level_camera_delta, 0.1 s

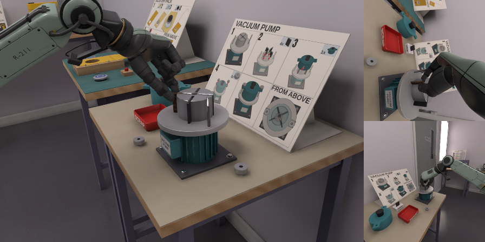R -39 238 654, 50 86 -12, 36 -8 93, 4, tips 20 40 148, 21 72 150, 8 53 90, -13 49 80. Base. Camera 405, -3 44 90, 100 6 0

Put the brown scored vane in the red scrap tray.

R500504500500500500499t500500500i500500500m500500500r500500500 B500500500
